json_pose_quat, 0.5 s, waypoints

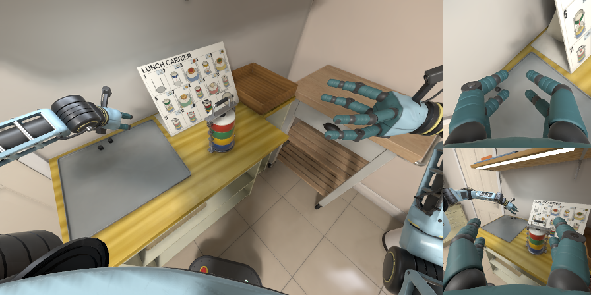R 440 -154 354, 12 99 -7, 99 -13 -3, 112, tips 19 -66 131, 19 66 131, -19 66 131, -19 -66 131. L 499 472 159, 65 30 -69, 14 -95 -28, 28, tips 19 22 131, 19 -22 131, -19 -21 131, -19 22 131. Base. Camera 127 16 566, 61 12 -78, 20 -98 0
{"right": {"position": [0.440, -0.154, 0.354], "rotation": [0.459, -0.556, -0.476, -0.504], "gripper": 0.112, "thumb": [0.019, -0.066, 0.131], "index": [0.019, 0.066, 0.131], "middle": [-0.019, 0.066, 0.131], "ring": [-0.019, -0.066, 0.131]}, "left": {"position": [0.499, 0.472, 0.159], "rotation": [0.157, -0.920, -0.016, -0.358], "gripper": 0.028, "thumb": [0.019, 0.022, 0.131], "index": [0.019, -0.022, 0.131], "middle": [-0.019, -0.021, 0.131], "ring": [-0.019, 0.022, 0.131]}, "base": [0.000, 0.000, 0.000]}

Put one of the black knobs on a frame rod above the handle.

{"right": {"rotation": [0.459, -0.555, -0.476, -0.504]}, "left": {"position": [0.461, 0.611, 0.065], "rotation": [0.077, -0.881, -0.141, -0.446], "thumb": [0.019, 0.022, 0.132], "middle": [-0.019, -0.022, 0.131]}}
